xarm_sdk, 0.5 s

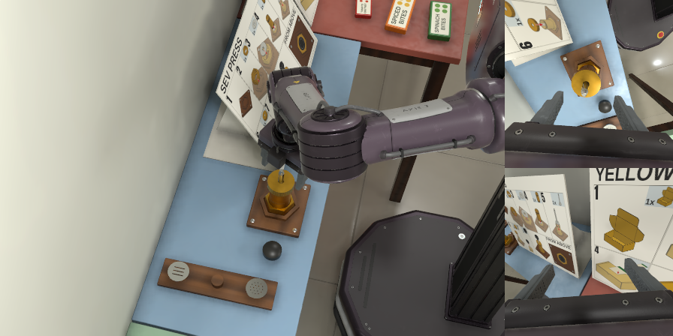R 462 -483 208, 54 54 -65, 52 -82 -25, 110. L 438 144 172, 4 0 -100, -90 44 -3, 78. Camera 329 955 1500, 11 -52 -85, -97 -22 1
right.set_servo_cartesian([461.8, -483.2, 207.6, -158.8, -46.1, 16.6])
right.set_gripper_position(850)
left.set_servo_cartesian([437.8, 143.7, 172.2, -178.0, 1.2, -116.4])
left.set_gripper_position(605)

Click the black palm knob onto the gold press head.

right.set_servo_cartesian([462.2, -483.0, 207.6, -158.8, -46.0, 16.6])
left.set_servo_cartesian([430.0, 171.2, 156.5, -165.7, -0.8, -78.3])
left.set_gripper_position(582)
